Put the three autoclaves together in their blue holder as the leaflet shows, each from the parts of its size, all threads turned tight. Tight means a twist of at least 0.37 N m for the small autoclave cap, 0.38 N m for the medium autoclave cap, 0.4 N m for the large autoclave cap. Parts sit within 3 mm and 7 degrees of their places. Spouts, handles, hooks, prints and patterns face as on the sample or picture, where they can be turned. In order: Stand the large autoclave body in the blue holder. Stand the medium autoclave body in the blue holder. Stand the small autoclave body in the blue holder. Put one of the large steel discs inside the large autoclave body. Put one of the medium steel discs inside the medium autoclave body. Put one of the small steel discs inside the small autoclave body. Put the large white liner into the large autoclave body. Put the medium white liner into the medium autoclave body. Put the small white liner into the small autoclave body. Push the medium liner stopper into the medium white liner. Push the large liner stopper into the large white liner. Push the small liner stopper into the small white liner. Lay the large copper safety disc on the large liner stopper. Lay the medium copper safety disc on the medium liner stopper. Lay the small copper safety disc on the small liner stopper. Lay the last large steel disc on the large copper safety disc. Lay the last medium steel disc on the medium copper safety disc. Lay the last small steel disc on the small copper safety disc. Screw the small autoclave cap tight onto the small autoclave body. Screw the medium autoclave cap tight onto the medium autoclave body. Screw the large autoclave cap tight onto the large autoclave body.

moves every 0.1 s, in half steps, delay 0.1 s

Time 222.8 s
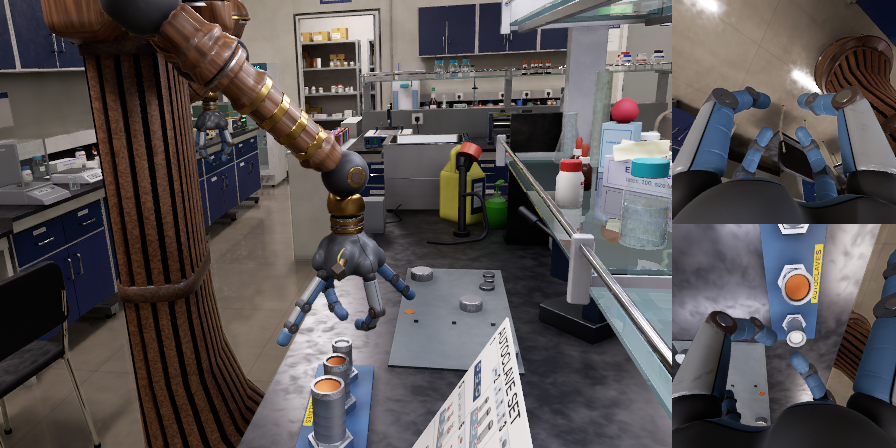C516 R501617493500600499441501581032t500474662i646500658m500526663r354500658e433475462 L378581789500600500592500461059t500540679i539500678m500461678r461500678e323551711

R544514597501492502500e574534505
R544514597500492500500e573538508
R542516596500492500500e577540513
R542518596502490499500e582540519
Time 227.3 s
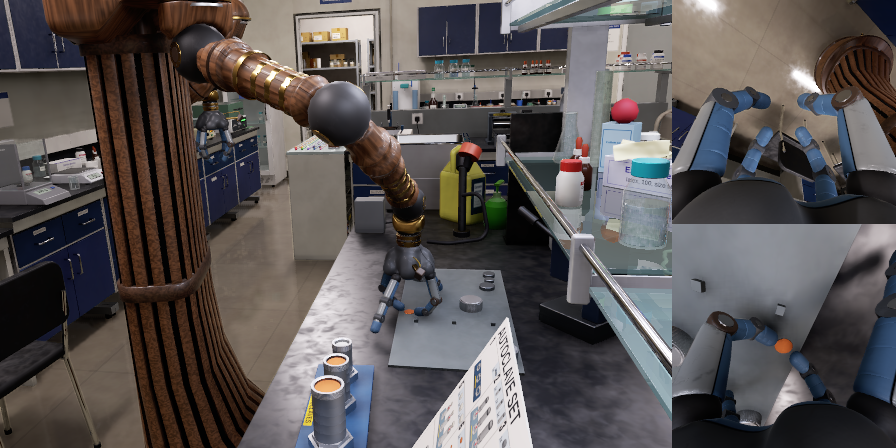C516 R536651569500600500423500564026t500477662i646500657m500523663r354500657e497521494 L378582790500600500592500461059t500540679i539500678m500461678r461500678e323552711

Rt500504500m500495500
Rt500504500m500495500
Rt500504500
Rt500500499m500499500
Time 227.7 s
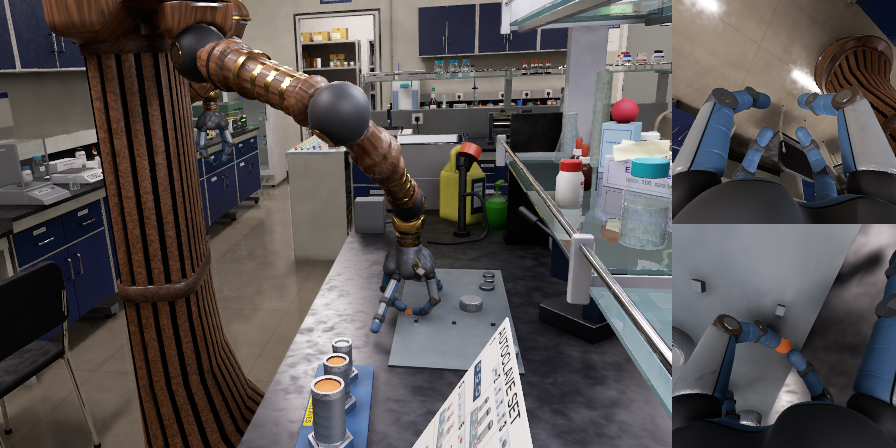C516 R536651569500600500423500564019t500481663i646500657m500520663r354500657e497521493 L378582790500600500592500461059t500540679i539500678m500461678r461500678e323551711

Rt500502498i497500503m500496497r503500503
Ri492500506m500495496r507500506
Rt500503498r507500506
Ri492500506r508500506
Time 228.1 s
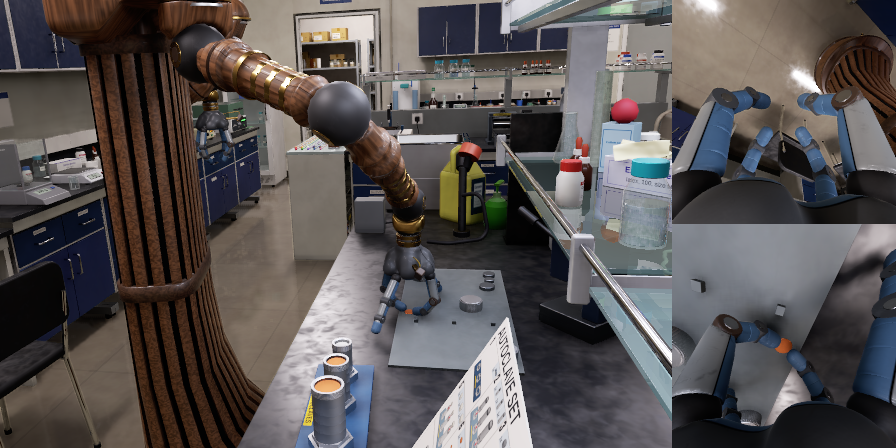C516 R536651569500600500423500564019t500480662i638500663m500519663r360500663e497521493 L378582790500600500592500461059t500540679i539500678m500461678r461500678e323552711

R500496500i492500506r508500506
R498486501i492500505r508500506
R497474500i492500505r508500506
R495458494i492500505r508500505
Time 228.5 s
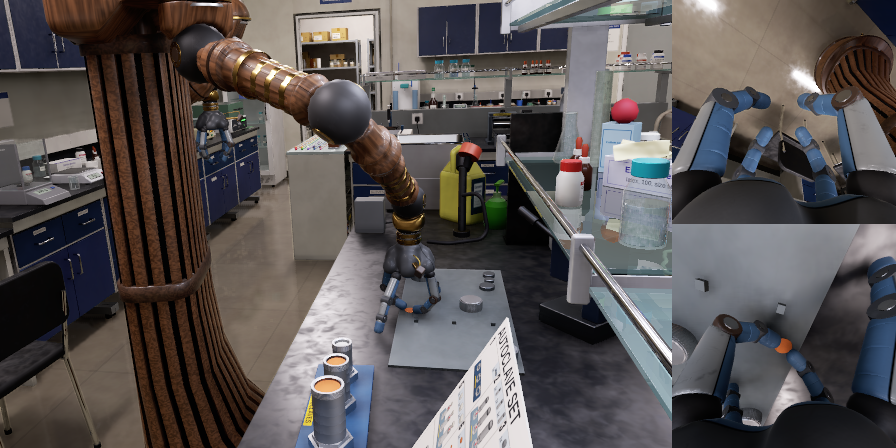C516 R536648569500600500423500564019t500480662i630500669m500519662r368500669e497519493 L378582790500600500592500461059t500540679i539500678m500461678r461500678e323552711

R488442484500502500500
R477440462500506500500i494500503r504500502
R463452440500510500500i496500503r505500502e453452450
R454460422501512502500e438450444
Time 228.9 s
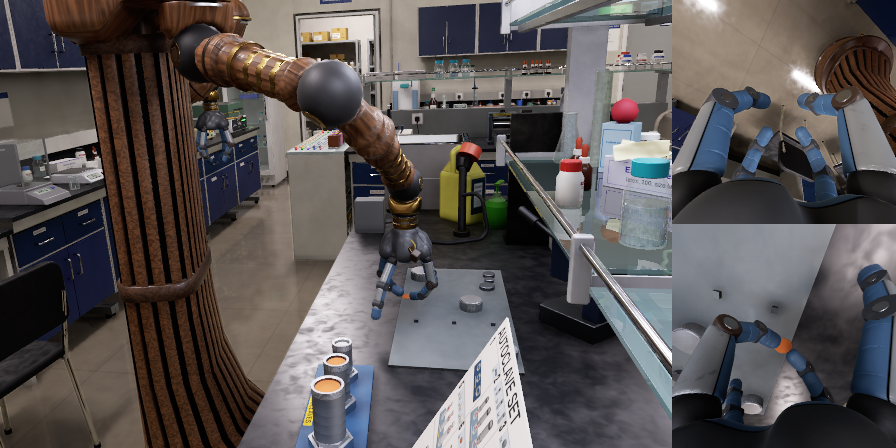C516 R530635559501600500427501568019t500480662i623500674m500519662r376500673e490509484 L378582790500600500592500461059t500540679i539500678m500461678r461500678e323552711

R448462414501512502500i498500501r504500502
R447464412500512500500
R447464412500510500500
R449466411500510503500
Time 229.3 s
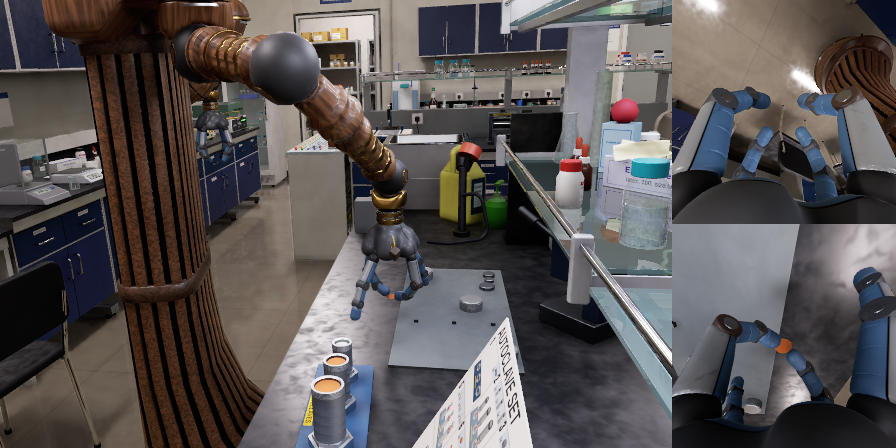C516 R521628542501600500432500573019t500480662i620500675m500519662r379500674e471498471 L378581789500600500592500461059t500540679i539500678m500461678r461500678e323552711

R449468411500512503500
R449472411498512501500
R448478409500512500500
R446484408500512500500e416452481
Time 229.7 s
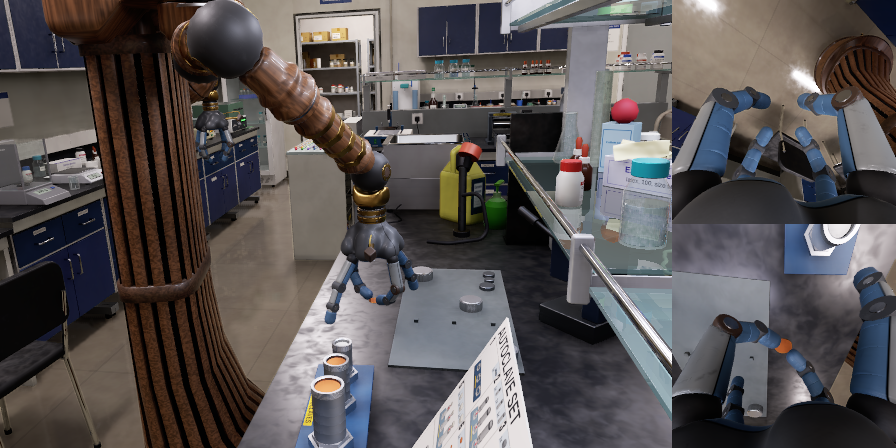C516 R509622521500600500439500579019t500480662i621500674m500519662r379500674e451488464 L378582789500600500592500461059t500540679i539500678m500461678r461500678e323552711

R445488406498510501500e419452485
R449492411498510501500
R452498416500512500500
R460508430498510501500
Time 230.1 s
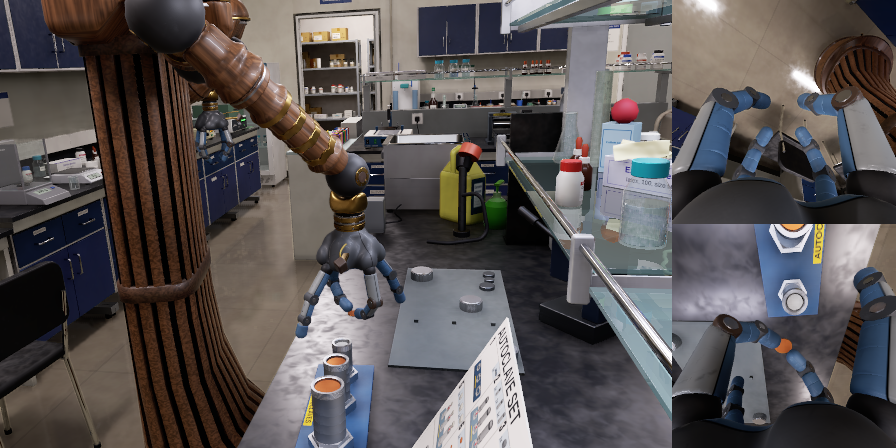C516 R496621499500600500447500585019t500480662i621500674m500519662r379500674e433479461 L378581789500600500592500461059t500540679i539500678m500461678r461500678e323552711

R471522452498508501500
R485528474
R494526489500502500500
R500516500
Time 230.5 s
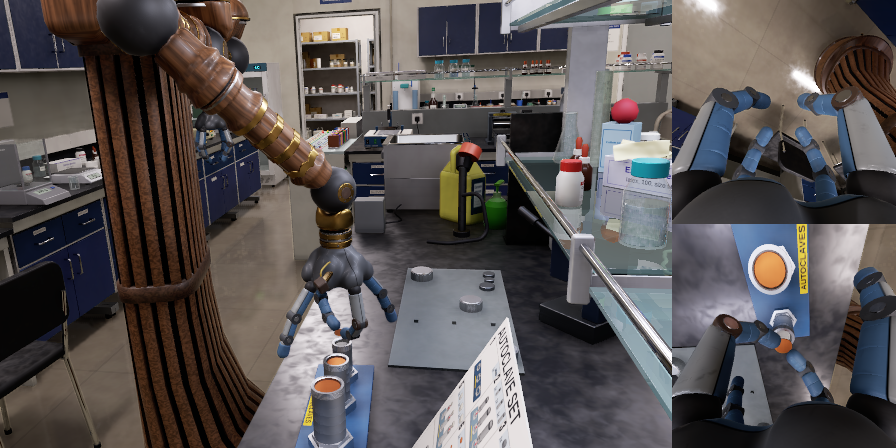C516 R493626494500600500449500586019t500480662i621500674m500519662r379500674e428482460 L377581789500600500592500461059t500540679i539500678m500461678r461500678e323552711

R501506502
hold
hold
hold
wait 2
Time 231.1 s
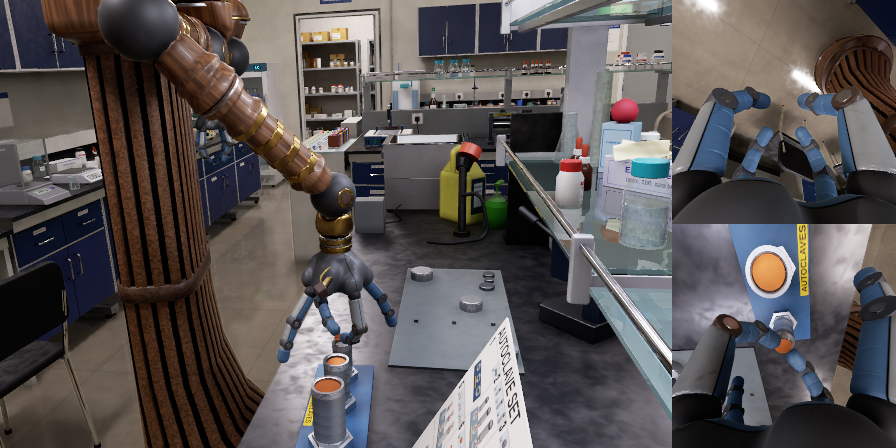C516 R493627494500600500449500586019t500480662i621500674m500519662r379500674e428483460 L378581789500600500592500461059t500540679i539500678m500461678r461500678e323552711

R504500505
hold
hold
hold
Rm502495498
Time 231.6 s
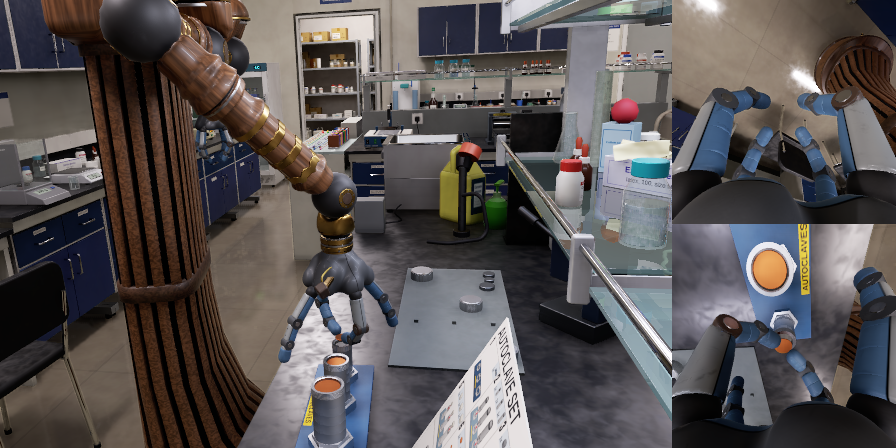C516 R494627494500600500449500586019t500480662i621500674m500519662r379500674e428483460 L378581789500600500592500461059t500540679i539500678m500461678r461500678e323552711

hold
hold
R498502501
R498508501m499495496
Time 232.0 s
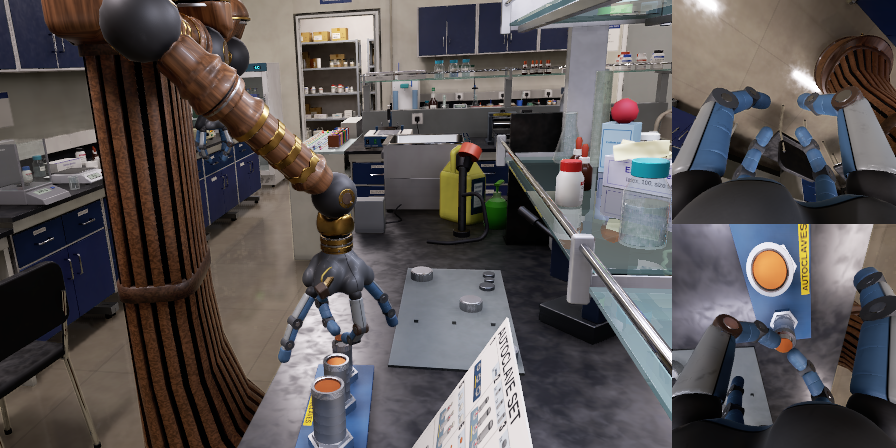C516 R493628494500600500449500586019t500480662i621500674m501519663r379500674e428483460 L378581789500600500592500461059t500540679i539500678m500461678r461500678e323552711

R500510500
R501506502
R500502503
hold
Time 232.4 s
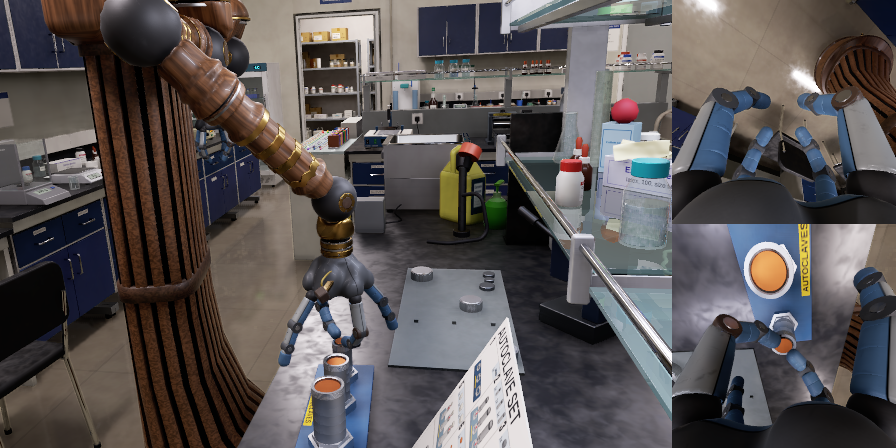C516 R493629494500600500449500586019t500480663i621500674m500519663r379500674e429485460 L378581789500600500592500461059t500540679i539500678m500461678r461500678e323552711

hold
hold
R501500502
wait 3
Rt500502499m501498499
R498498501500498500500t500501500m500499500
Rt500499500m500501500
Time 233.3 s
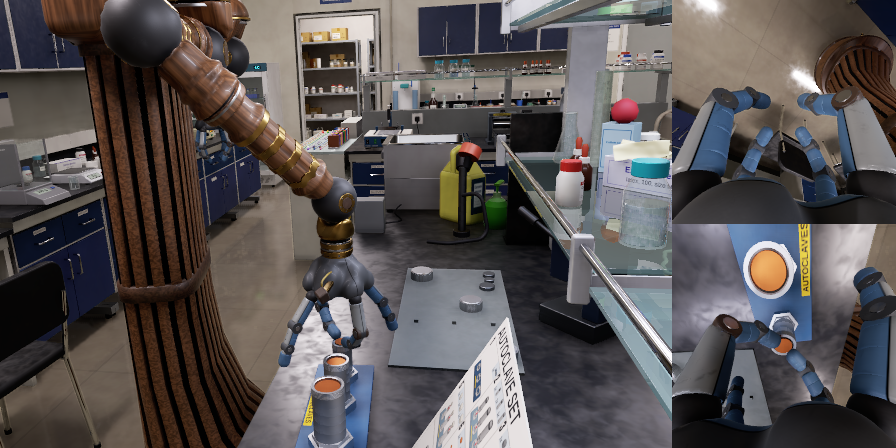C516 R493629494500600500449500586019t500480663i621500674m500519663r379500674e429485460 L378581789500600500592500461059t500540679i539500678m500461678r461500678e323552711

R501498502500498500500t500498500m500502500
hold
R501496502500498500500i512500493m500502500r488500493
R498486501i516500490r484500490
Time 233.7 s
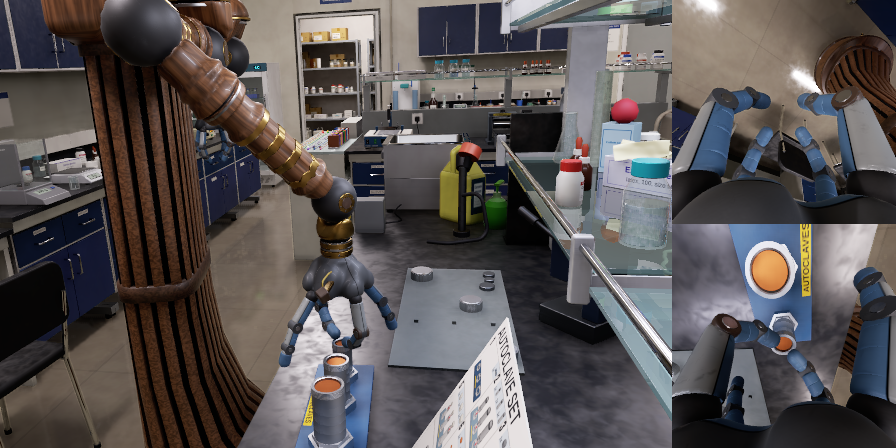C516 R493629494500600500448500585023t500479663i621500674m500521663r379500674e429484460 L378581789500600500592500461059t500540679i539500678m500461678r461500678e323552711

R498472501i516500490r484500489
R500470503i512500492r487500491
R502476503i509500493r491500493
R501486502i506500495r494500495
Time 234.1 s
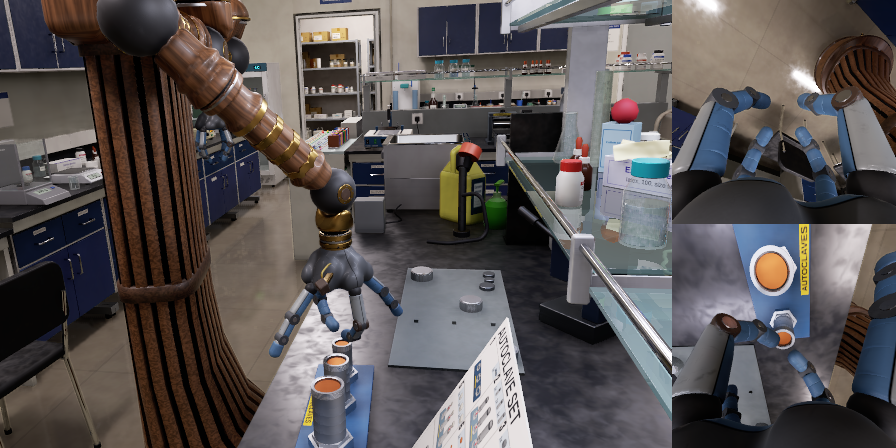C516 R493624494500600500448500585023t500479663i641500662m500522663r358500661e428480461 L377581789500600500592500461059t500540679i539500678m500461678r461500678e323552711

hold
Rr495500496
Ri501500499
hold
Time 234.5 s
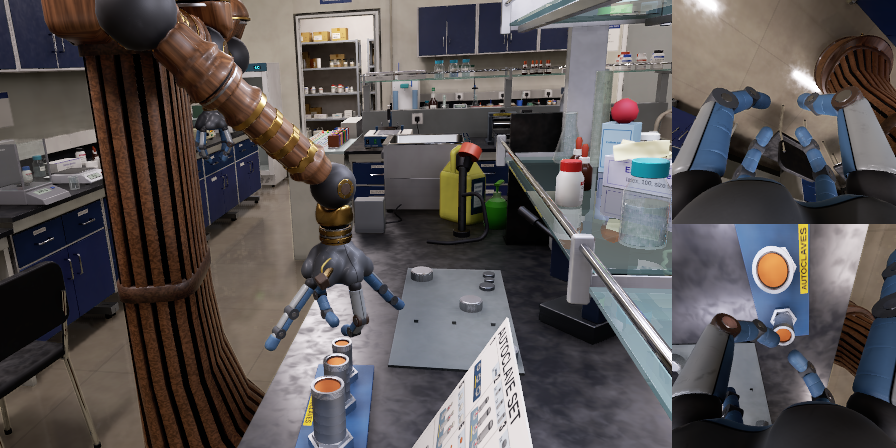C516 R493623494500600500448500585023t500479663i645500658m500522663r356500659e427479461 L378581789500600500592500461059t500540679i539500678m500461678r461500678e323552711

Rr499500499
R502498503t500497500m500503500
R507492510t500491500m500508500
R514486519t500489500m500511500
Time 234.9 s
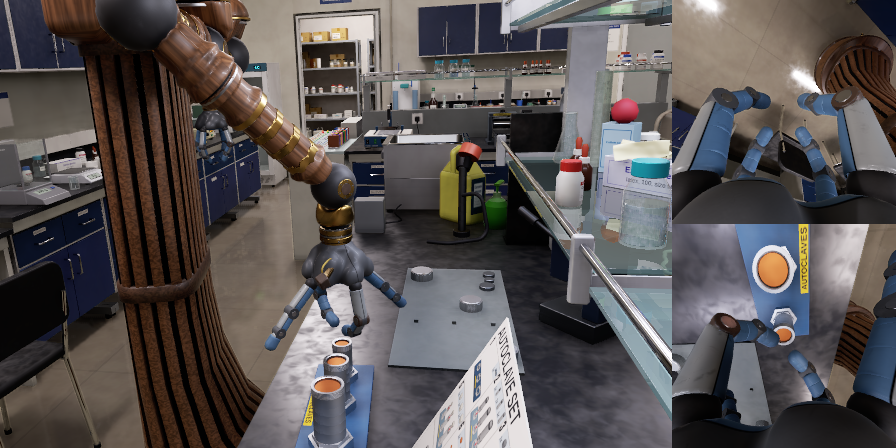C516 R494622495500600500448500585030t500475663i646500658m500525663r354500657e428479461 L377581789500600500592500461059t500540679i539500678m500461678r461500678e323552711

R533486541
R551492562
R563500575e580524507
R570504580
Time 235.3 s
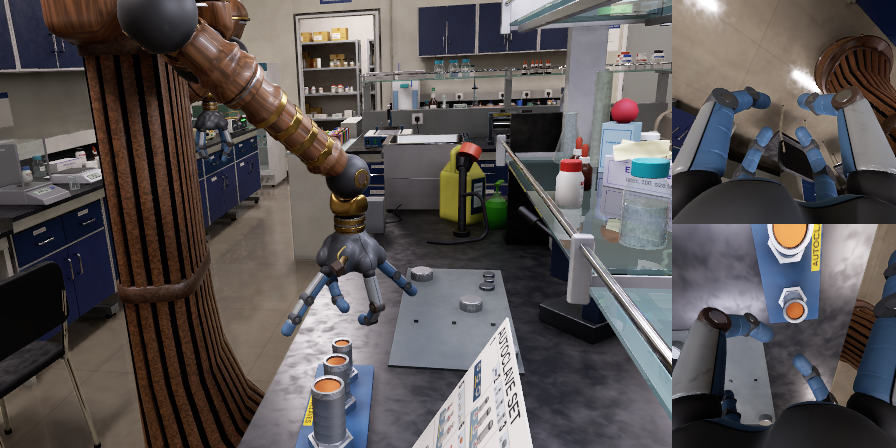C516 R504621506500600500448500585046t500467663i646500658m500533663r354500657e440482462 L377581789500600500592500461059t500540679i539500678m500461678r461500678e323552711

R571506582
R568510581
R567512583
R567514583
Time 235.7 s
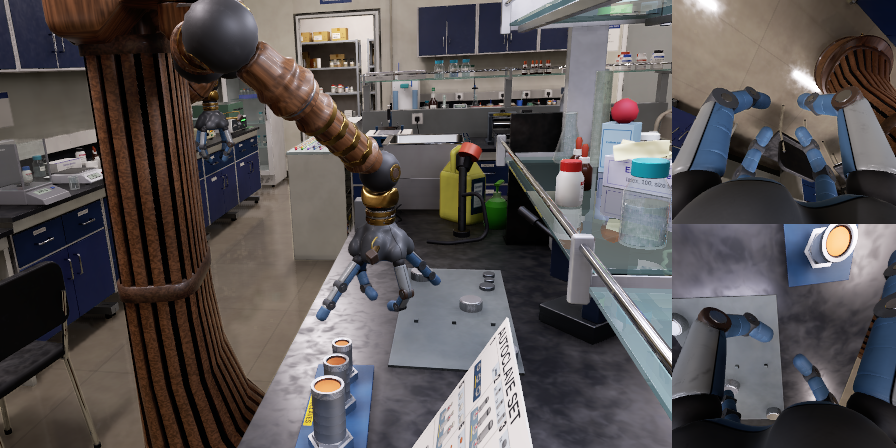C516 R521623527500600500448500585047t500467663i646500658m500533663r354500657e460491466 L378581789500600500592500461059t500540679i539500678m500461678r461500678e323552711

R568514581e591536539
R567514583
R567514583
R567516583
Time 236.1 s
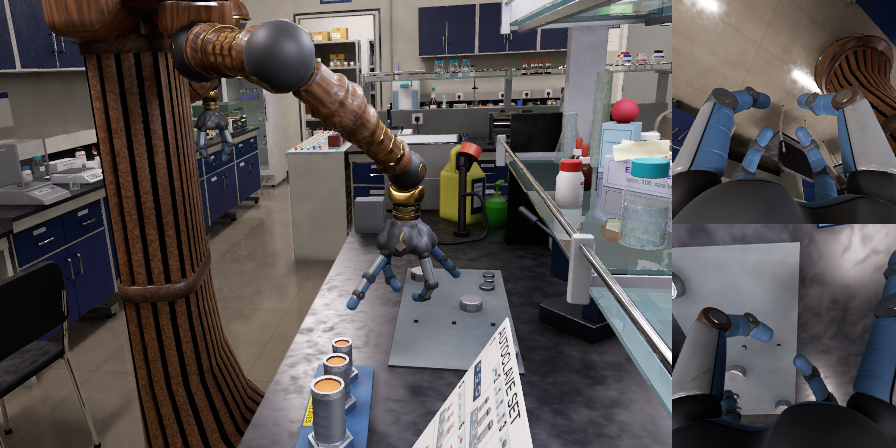C516 R535627543500600500448500585047t500467663i646500658m500533663r354500657e479499476 L378582789500600500592500461059t500540679i539500678m500461678r461500678e323551711

R565516581
R565514581
R565514581e576524565
R565514581e570526567
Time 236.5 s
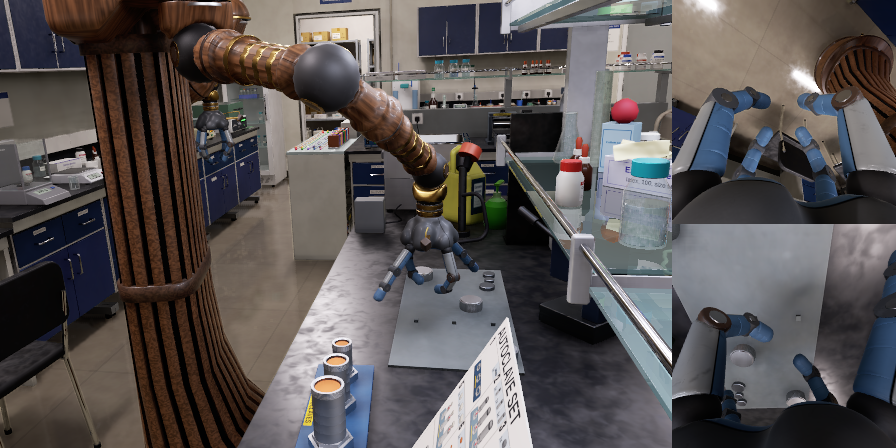C516 R552631563499600500448500585047t500467663i646500658m500533663r354500657e497507489 L378582789500600500592500461059t500540679i539500678m500461678r461500678e323552711

R567514580e565528571
R567514580
R567514580
R567514577
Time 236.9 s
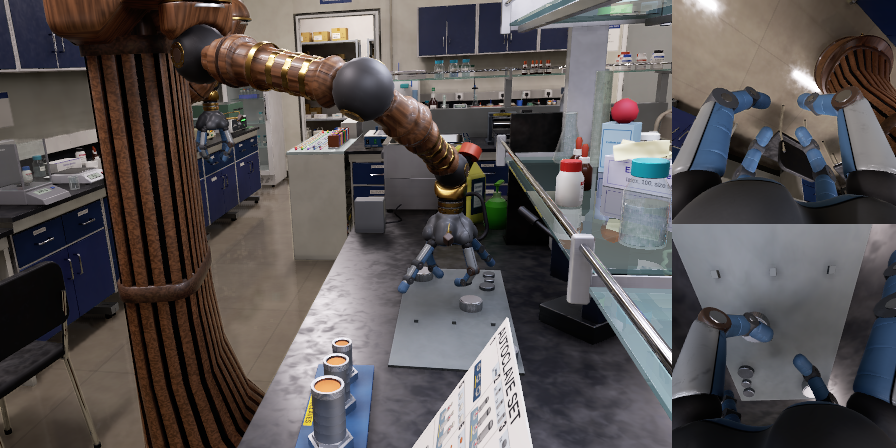C516 R565634579499600500448499585047t500467663i646500658m500533663r354500657e511514506 L378582790500600500592500461059t500540679i539500678m500461678r461500678e323552711

R569514573
R574514569e546524588
R577514563e542520591
R574516552e533524585
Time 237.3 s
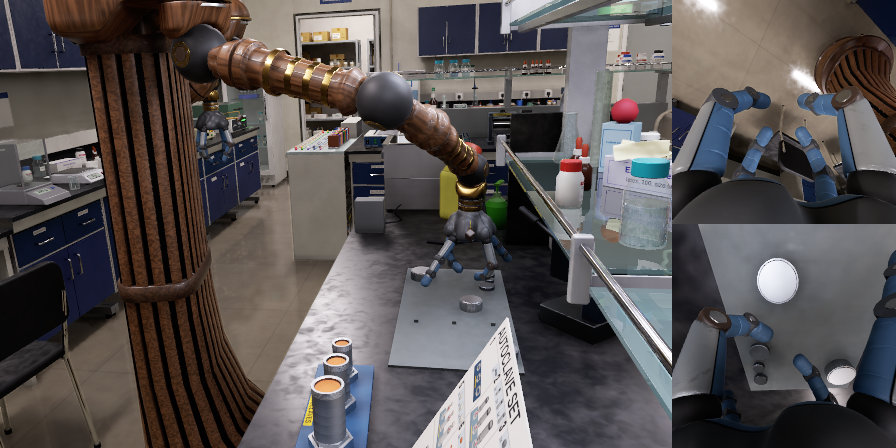C516 R582638595499600500448499585047t500467663i646500658m500533663r354500657e521519526 L378582790500600500592500461059t500540679i539500678m500461678r461500678e323551711

R560520537e523528570
R545522527500500497500e515524556
R526520511
R508518501
